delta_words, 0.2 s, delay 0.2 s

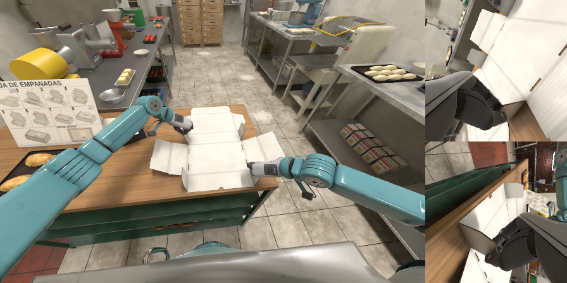R 173 492 290, 3 77 64, -100 7 -3, 0, tips 16 38 125, 21 53 126, 4 51 126. L -135 488 474, -11 94 33, -99 -8 -11, 0, tips 15 -38 124, 18 -52 126, 4 -51 124. Base. Camera 559, 0 76 65, 100 0 0

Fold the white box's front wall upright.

R left 7 down 4 away 16 tipnear 13 tipright 1t503529485i498482490m501490494 L left 1 down 3 away 1 tipaway 0t505469485i500523489m501506496
